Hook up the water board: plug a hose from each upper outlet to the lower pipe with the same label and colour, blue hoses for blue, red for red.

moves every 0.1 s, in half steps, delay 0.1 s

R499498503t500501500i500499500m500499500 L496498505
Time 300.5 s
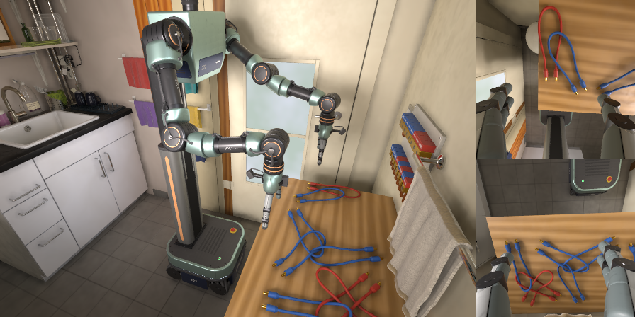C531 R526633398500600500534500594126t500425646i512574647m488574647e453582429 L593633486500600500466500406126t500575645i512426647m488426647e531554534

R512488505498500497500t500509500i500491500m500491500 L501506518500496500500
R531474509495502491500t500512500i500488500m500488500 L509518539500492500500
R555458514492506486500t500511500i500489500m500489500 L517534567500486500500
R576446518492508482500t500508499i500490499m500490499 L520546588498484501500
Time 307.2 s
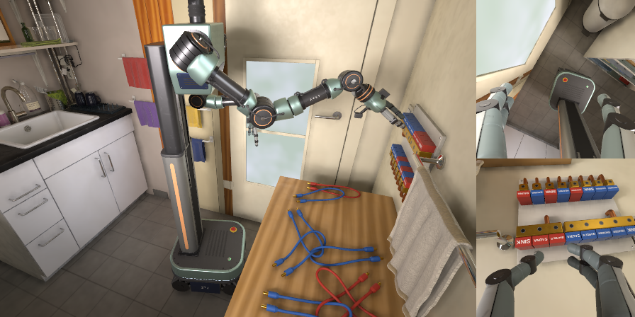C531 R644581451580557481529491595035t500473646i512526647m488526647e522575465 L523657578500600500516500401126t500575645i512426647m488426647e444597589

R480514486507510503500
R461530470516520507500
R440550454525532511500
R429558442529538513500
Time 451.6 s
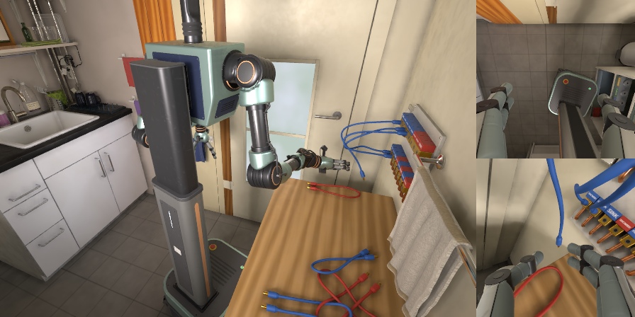C531 R623655491590538521541441431036t500472646i512526646m488526646e523613418 L449670556500600500592500460126t500575645i512426647m488426647e397611496

R509506523471468529500
R514506515475460529500
R515508510480456528500
R514512501487454524500
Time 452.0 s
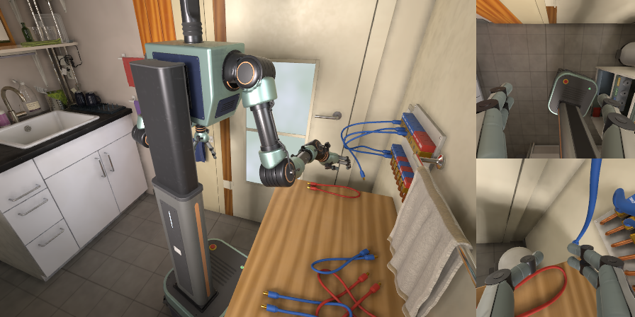C531 R625657496574560531567440456036t500472646i512526646m488526646e533611416 L449670556500600500592500460126t500575645i512426647m488426647e397611496

R512516497492452521500
R509518492499454517500
R508516490505460516500
R508516486510468513500
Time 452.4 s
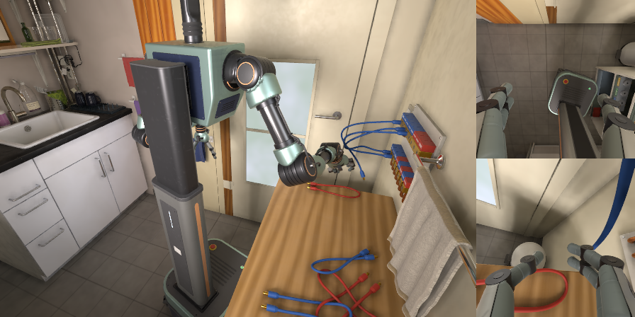C531 R628661496552571548584449483036t500472646i512526646m488526646e547603409 L449670556500600500592500460126t500575645i512426647m488426647e397611496

R510510485515474510500
R510506482517480506500
R512502481520484502500
R514500480522490501500
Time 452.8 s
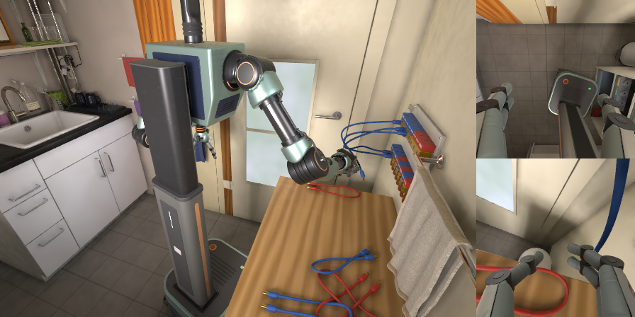C531 R630664493538567563589455493036t500472646i512526646m488526646e553597405 L449670556500600500592500460126t500575645i512426647m488426647e397611496

R516496479523496500500
R519492477522500498500
R521490476521504497500
R521488476522508494500
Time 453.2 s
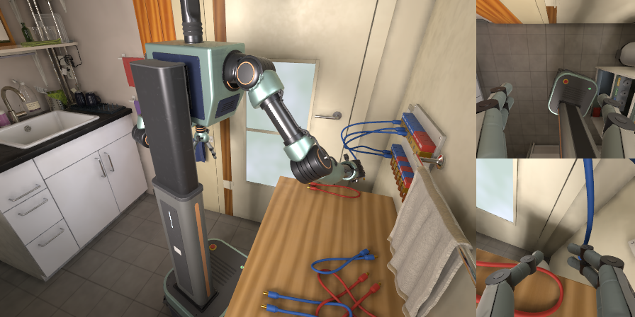C531 R635663488538555574589456488036t500472646i512526646m488526646e555594403 L449670556500600500592500460126t500575645i512426647m488426647e397611496

R521488473522510494500
R521488473521510492500
R521486476518510492500
R517488481514510492500
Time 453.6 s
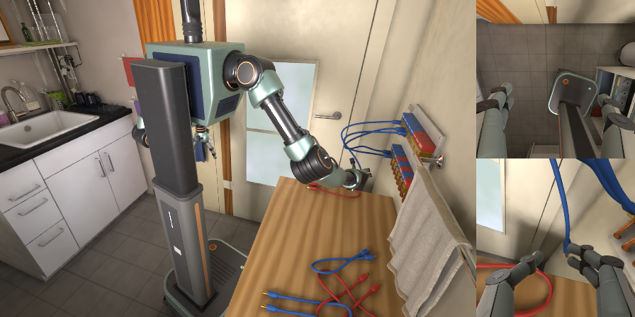C531 R639661483544544578586455476036t500472646i512526646m488526646e555594402 L449670556500600500592500460126t500575645i512426647m488426647e397611496

R511488484510508494500
R506492490505506497500
hold
hold
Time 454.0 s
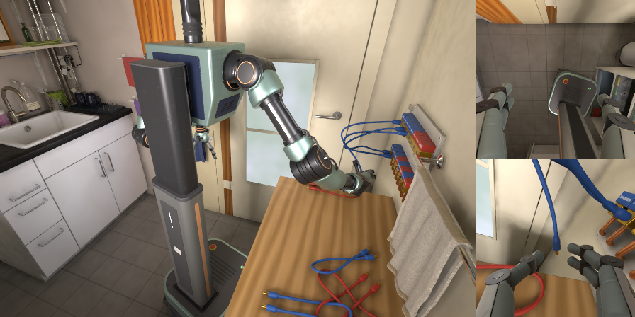C531 R642659480550538578583454469036t500472646i512526646m488526646e554594402 L449670556500600500592500460126t500575645i512426647m488426647e397611496

R498498501
R499498503
R505502513
R514508527
R519512535499500498500
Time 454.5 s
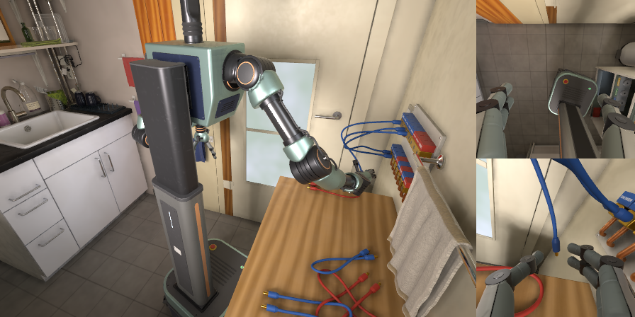C531 R643660483550537578583454469036t500472646i512526646m488526646e555596405 L449670556500600500592500460126t500575645i512426647m488426647e397611496

R520514537
R518514534
R515510529
R512506521
